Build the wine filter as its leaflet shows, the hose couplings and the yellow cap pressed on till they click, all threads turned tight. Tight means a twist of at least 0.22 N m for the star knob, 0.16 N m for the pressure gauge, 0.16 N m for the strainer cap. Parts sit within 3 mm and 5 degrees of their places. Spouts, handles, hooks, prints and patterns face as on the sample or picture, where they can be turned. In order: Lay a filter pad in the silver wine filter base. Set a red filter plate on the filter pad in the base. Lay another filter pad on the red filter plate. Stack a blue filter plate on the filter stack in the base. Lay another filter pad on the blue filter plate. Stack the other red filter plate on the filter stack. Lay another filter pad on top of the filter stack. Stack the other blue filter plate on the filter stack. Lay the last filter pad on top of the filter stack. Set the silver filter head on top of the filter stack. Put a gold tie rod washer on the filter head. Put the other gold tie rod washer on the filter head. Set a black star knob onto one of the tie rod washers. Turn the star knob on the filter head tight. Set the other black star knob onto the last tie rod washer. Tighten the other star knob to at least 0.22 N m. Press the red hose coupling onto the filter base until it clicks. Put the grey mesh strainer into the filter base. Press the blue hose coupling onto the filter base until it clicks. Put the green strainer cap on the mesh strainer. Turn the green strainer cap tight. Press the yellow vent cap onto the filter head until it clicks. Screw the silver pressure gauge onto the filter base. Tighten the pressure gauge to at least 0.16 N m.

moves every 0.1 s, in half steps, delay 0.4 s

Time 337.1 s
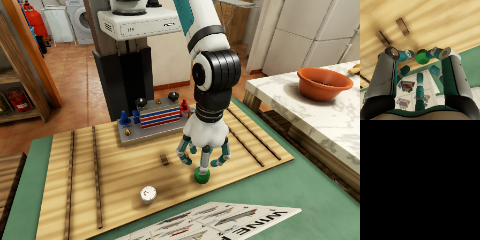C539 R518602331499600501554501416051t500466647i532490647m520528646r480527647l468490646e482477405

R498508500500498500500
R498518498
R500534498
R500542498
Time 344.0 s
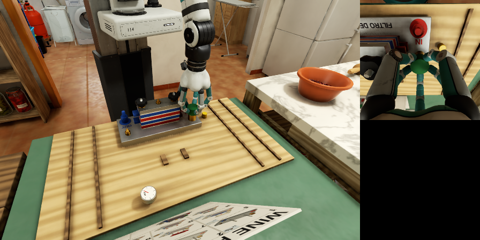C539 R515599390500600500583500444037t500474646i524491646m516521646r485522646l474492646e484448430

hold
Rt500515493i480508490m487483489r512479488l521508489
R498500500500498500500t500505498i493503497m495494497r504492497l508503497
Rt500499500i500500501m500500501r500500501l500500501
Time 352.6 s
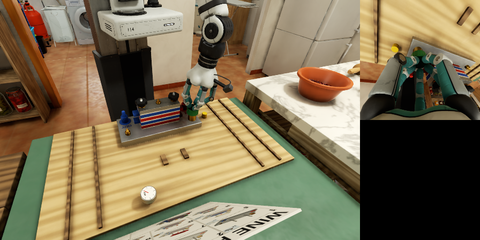C539 R515595390482598501404482520020t500483646i519494648m511515646r489515647l482494647e489449432

Ri499500499
Rt500495502
R494506500500502500500t500495503
R494500500
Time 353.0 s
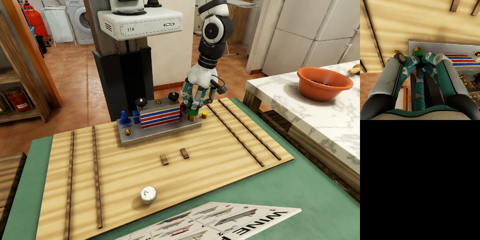C539 R515595390481598501411483543020t500483646i519494647m511515646r489515647l483495646e489449432

R494494500t500495503
R496494500502490502500t500495502
R498496500504474500500
R498496502506460500500
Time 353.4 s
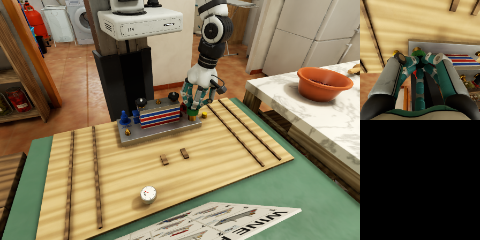C539 R515595390482598501412483544021t500483646i518494646m511515646r489515647l483494647e489449432

R498498502508452500500t500501500
R498498500510448500500t500503499
R496498500512446500500
R496498500514432499500t500502499
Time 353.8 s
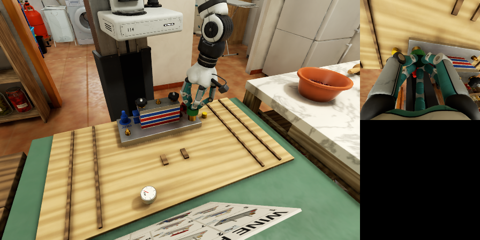C539 R515595390481598501408482535023t500478648i518494646m511515646r489515647l482494647e488449432

R498500500516412499500
R498500500520402499500
R498498500520398499500
R498498500520398497500
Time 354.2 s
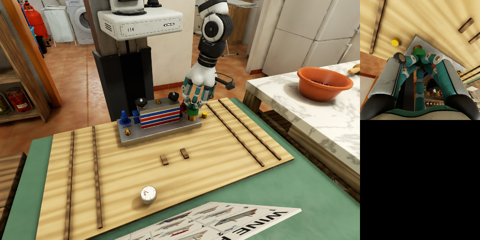C539 R515594390481598501402481489022t500480647i518494646m511515646r489515647l482494647e488449432

R496498500520398499500
R496498500520398499500
R498498500520396499500
R498498500520396499500
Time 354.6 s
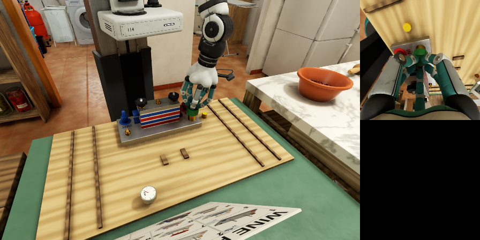C539 R515594390481598501437488423022t500481647i518494646m511515646r489515647l482494647e488449432

R498500500520398499500
R498500500520398499500
R498498500520398499500
R498498500520398499500
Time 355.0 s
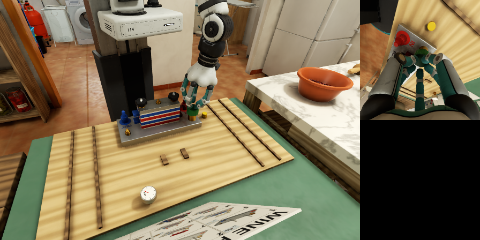C539 R515594390481598501500501400022t500481647i518494646m511515646r489515647l482494647e488449432

R496498500520396499500
R496498502520396499500
R498498502520398499500
R498498500520398499500
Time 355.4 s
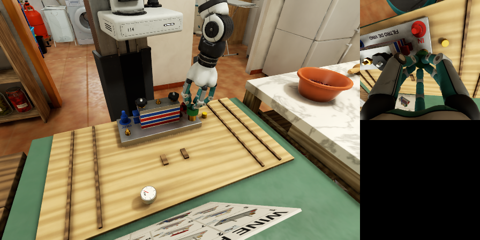C539 R515594390481598501576516437022t500481647i518494646m511515646r489515647l482494647e488449432

R498500500520398499500
R498500500520396499500
R498498500520396499500
R496498500520398499500
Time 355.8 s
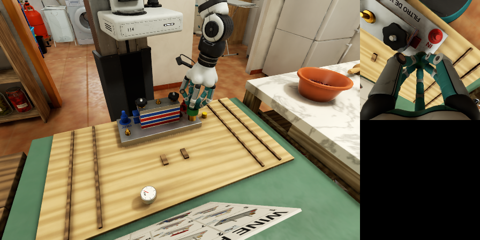C539 R515594390481598501597519512022t500481647i518494646m511515646r489515647l482494647e488449432

R496498500520398499500
R498498500520398499500
R498498500520402497500
R498498502516416497500
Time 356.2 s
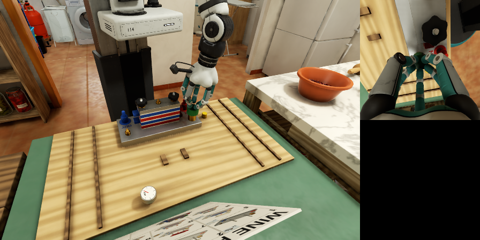C539 R515594390481598501560511580022t500481647i518494646m511515646r489515647l482494647e488449432

R496498502512432500500
R498498500512444500500
R498498500510448500500
R496498500508454500500
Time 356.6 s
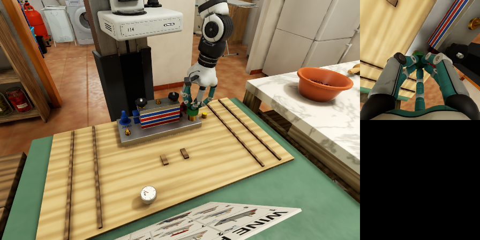C539 R515594390481598501489497599022t500481647i518494646m511515646r489515647l482494647e488449432

R498500500508462500500
R498506500506478500500
R498512500
R498508500498510498500
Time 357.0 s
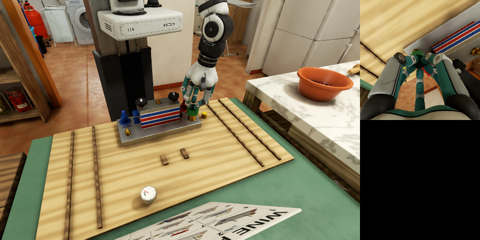C539 R515594390481598501449489585022t500481647i518494646m511515646r489515647l482494647e488449432

R496508502494526500500
R494506502492540500500
R494506502492550500500l499497501
R494506500490554502500t500498501
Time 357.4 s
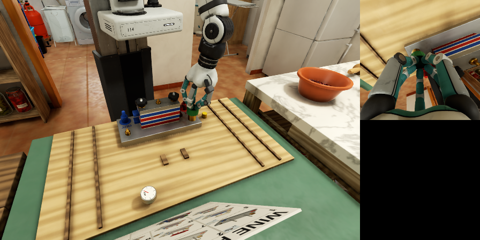C539 R515595390481598501438487577021t500483646i518494646m511515646r489515647l483496646e489449432

R494506500490558502500
R496506500486572501500t500498501l498496502
R496506500482590501500
R496506498480600503500l497496502
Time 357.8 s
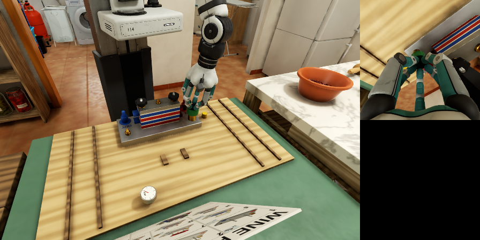C539 R515596390482598501465492593021t500483646i518494646m511515646r489515647l484496646e489449432

R494506498480604503500t500500499l496496502
R494506500480606501500r497499501l496496502
R496506500480606501500l495496502
R496506500480606503500t500501500
